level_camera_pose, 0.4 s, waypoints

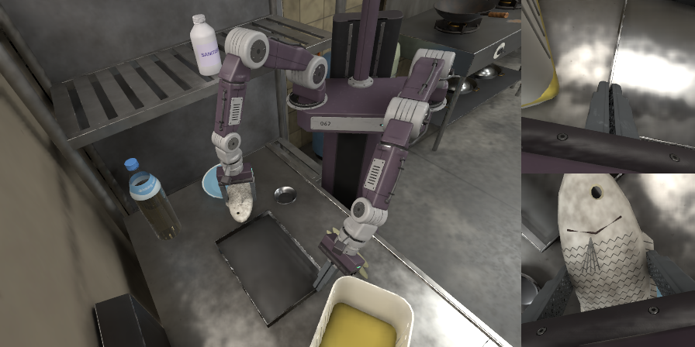R -155 761 677, 1 100 -1, -100 0 -8, 85. L 79 808 371, -48 82 -31, -55 0 84, 2. Camera 834, -8 69 72, 99 11 0
R461690419501600499400500492085 L520702343452582469445500584002

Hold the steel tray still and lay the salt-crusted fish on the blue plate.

R447691452500600500403500523081 L520702343451582469445499584000
